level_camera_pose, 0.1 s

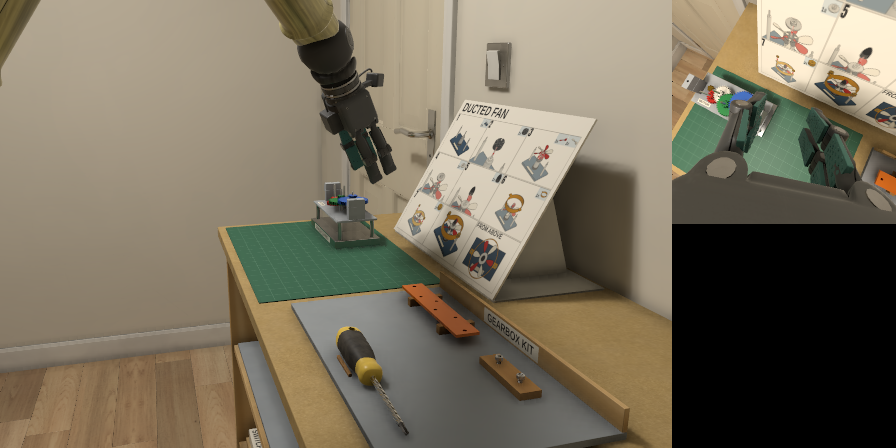R 61 189 1146, 33 86 39, 45 21 -87, 55. Base. Camera 360, 0 25 97, 100 1 0
R515547536533586539545521413055 B500500500

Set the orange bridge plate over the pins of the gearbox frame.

R518547524535587534519529406055
